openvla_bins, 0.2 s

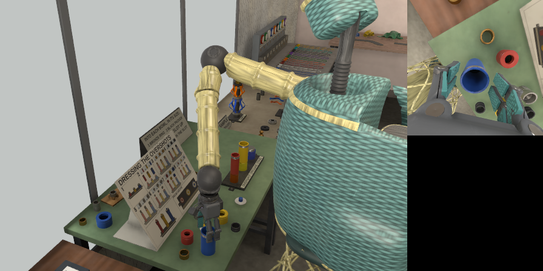R 18 347 1391, -1 88 48, -38 -45 81, 72. Base. Camera 1064, 0 -88 -47

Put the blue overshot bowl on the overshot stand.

129 134 131 128 128 128 165 128 128 128
